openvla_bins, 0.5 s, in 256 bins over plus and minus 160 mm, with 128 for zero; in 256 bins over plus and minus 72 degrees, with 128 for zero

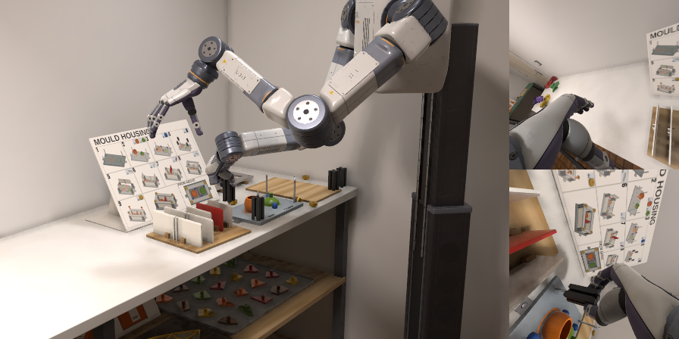R -83 42 2083, 41 55 73, -82 -13 56, 22, tips 15 29 124, 23 66 126, 6 65 125, -10 42 56, -22 42 51. L -199 -96 1692, 0 97 25, 99 -3 14, 96, tips 15 12 123, 21 -106 124, 4 -106 125, -13 -107 122, -28 -104 102. Base. Camera 666, 0 -97 -25

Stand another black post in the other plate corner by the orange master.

128 152 135 128 128 128 19 128 128 128 128 128 128 128 128 128 128 128 128 128 128 128 128 128 128 128 128 128 255 128 128 128 128 128 128 128 128 128 128 128 128 128 128 128 128 128 128
